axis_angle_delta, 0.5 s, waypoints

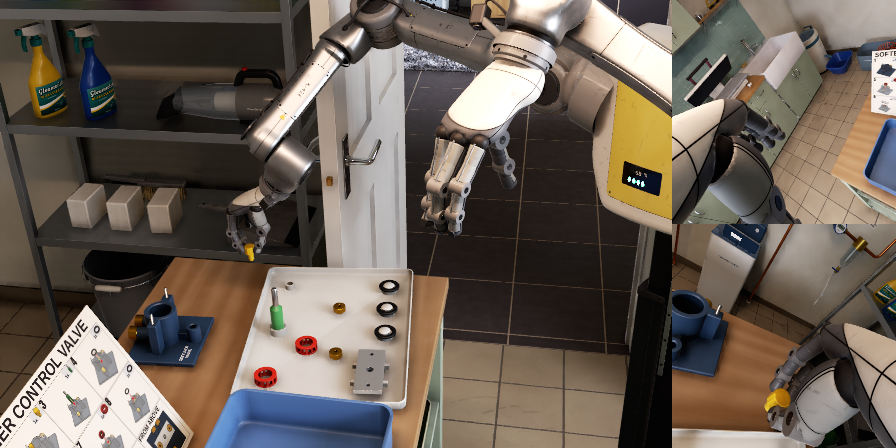R 394 -734 151, 0 0 -100, 25 -97 0, 12, tips 16 36 133, 27 66 135, 6 64 134, -11 47 60. L 653 5 626, 0 0 -100, -100 0 0, 104, tips 9 10 133, 25 -112 135, 7 -113 135, -11 -113 131. Base. Camera 1355 527 1096, -60 -63 -50, -70 71 -5

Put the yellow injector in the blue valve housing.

right position: 10.3 -0.2 -0.1; rotation: -0.01 0.01 -1.00 20.3; gripper: 0.0; thumb: 0.1 2.3 -0.9; index: -0.4 -1.5 -0.5; middle: 0.0 -1.1 -0.5; ring: 0.0 0.0 0.0
left position: 0.0 0.0 0.0; rotation: 0.06 1.00 0.06 0.1
base: 0.0 0.0 0.0
